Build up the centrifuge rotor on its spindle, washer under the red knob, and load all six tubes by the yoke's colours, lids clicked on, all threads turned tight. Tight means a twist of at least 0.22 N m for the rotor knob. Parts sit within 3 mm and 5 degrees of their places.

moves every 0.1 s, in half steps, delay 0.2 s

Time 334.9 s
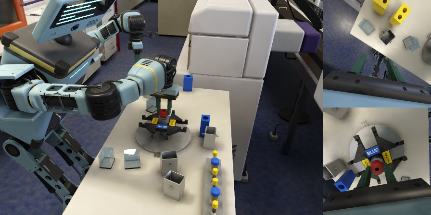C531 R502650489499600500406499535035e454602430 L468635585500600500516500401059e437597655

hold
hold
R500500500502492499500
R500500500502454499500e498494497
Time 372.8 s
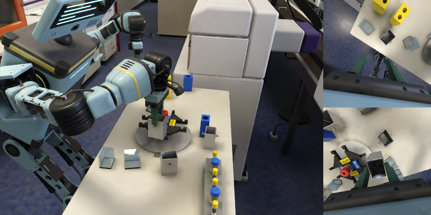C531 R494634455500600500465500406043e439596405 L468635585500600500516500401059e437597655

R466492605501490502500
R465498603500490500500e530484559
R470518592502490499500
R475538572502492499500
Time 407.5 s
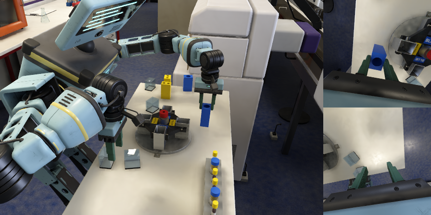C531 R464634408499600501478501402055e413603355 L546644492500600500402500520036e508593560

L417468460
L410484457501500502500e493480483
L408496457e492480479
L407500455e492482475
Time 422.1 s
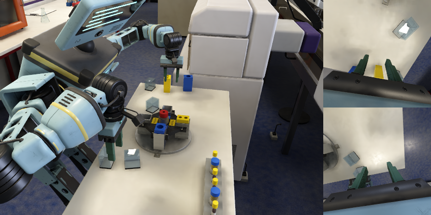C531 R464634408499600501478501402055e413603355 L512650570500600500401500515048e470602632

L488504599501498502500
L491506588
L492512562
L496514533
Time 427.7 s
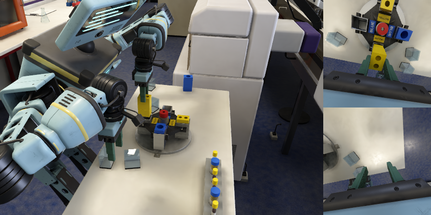C531 R464634408499600501478501402055e413603355 L481636493499600501480500402036e498569568

L499520503
L500518500500498500500
L500528500
L500542500
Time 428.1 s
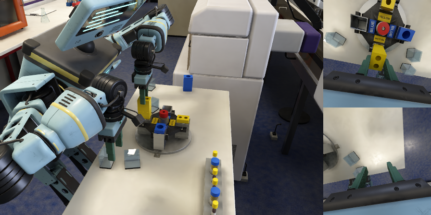C531 R464634408499600501478501402055e413603355 L481639494500600500480500402036e499570568

L500550500e510516490
L500552500e509516488
L498552501e509518488
L498548501
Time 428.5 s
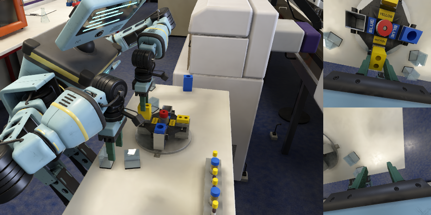C531 R464634408499600501478501402055e413603355 L481648494500600500481500402036e501573566

L500532500
L500518500
L500508500
hold
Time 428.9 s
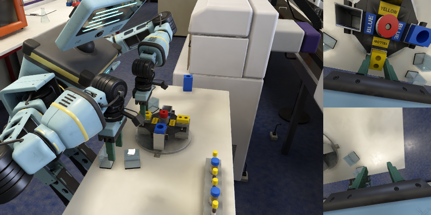C531 R464634408499600501478501402055e413603355 L480657494500600500481500402036e503577564

hold
L500504500500500500512
hold
hold
hold
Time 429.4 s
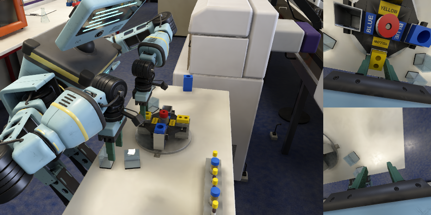C531 R464634408499600501478501402055e413603355 L480658494500600500481500402044e503577564

hold
hold
L500480500
L501458502
L509446516
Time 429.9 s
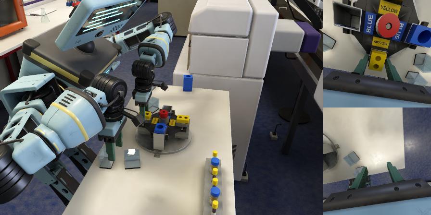C531 R464634408499600501478501402055e413603355 L480658494500600500481500402048e503578564

L519446537
L534468563500498500500
L545492585500496500500e483508598
L551506595501494502500e478518605
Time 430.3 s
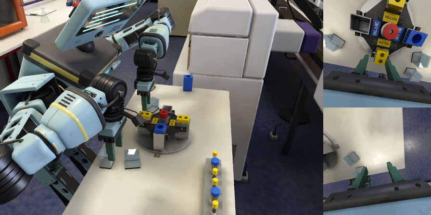C531 R464634408499600501478501402055e413603355 L483647499500600500481500402048e501574571

L552506597e471524605
L551506595502496499500
L551504595502494499500
L551506595
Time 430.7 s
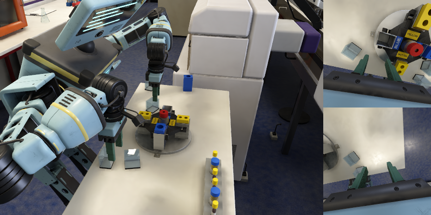C531 R464634408499600501478501402055e413603355 L494648519499600500484500401048e496578593

L551508595502496499500
L551506595502496499500e452530572
L551504595501494502500e451528563
L553504594e453528555
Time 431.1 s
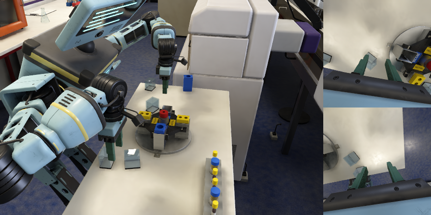C531 R464634408499600501478501402055e413603355 L505649540500600500488500401048e487586612

L551506595502496499500e457530546
L551506595502496499500e460528539
L551506595502494499500e465526532
L553506594502494499500e468522528
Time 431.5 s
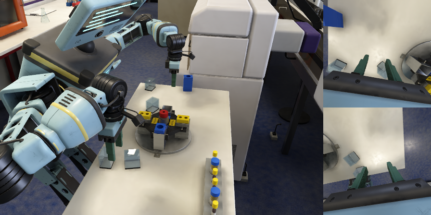C531 R464634408499600501478501402055e413603355 L516650560499600500491500400048e477592625

L553506594502496499500e476516519
L551506595500496500500
L550504594500496500500
L546504587502496499500
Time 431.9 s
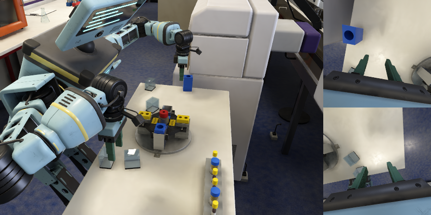C531 R464634408499600501478501402055e413603355 L528651581499600500494500400048e470597631

L542506575502496499500
L530510552
L516514528502498499500
L506510510
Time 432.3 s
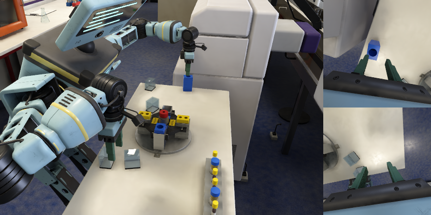C531 R464634408499600501478501402055e413603355 L537652598499600500497500400048e468600633

L502504503
hold
hold
hold
L500516500
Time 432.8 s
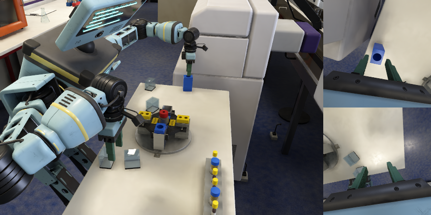C531 R464634408499600501478501402055e413603355 L539654601500600501498501400048e468600632

L500532500497502499500
L500538500
L501532502500500500500
L500518500
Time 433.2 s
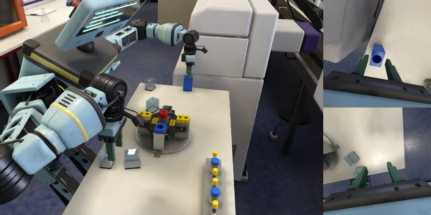C531 R464634408499600501478501402055e413603355 L539657601500600500497500400048e468601633

hold
hold
L500500500500500500481
hold
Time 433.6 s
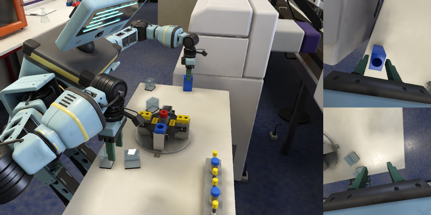C531 R464634408499600501478501402055e413603355 L539662601500600500497500400048e468602633

hold
hold
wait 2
L499482494500504500490e499488498
L495464484500508500500
